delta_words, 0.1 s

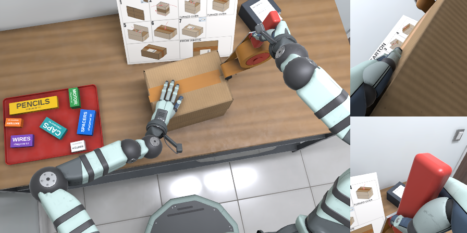R 235 811 454, -50 78 37, 69 9 72, 13, tips 16 26 104, 17 50 104, 4 54 105, -9 47 101. L -12 1076 318, 11 90 42, -24 43 -87, 24, tips 45 -88 62, 22 -120 81, 4 -129 85, -15 -122 82. Base. Camera 1222, 1 97 26, 100 -1 0

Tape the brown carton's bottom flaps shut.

R left 16 down 12 near 4 ccw 1 close 13t499525489i500488495m500485494r500499499 L left 2 down 12 near 2 tipnear 2 tipleft 1 close 15t499500500i499506506m499509508r500503503 B500500500
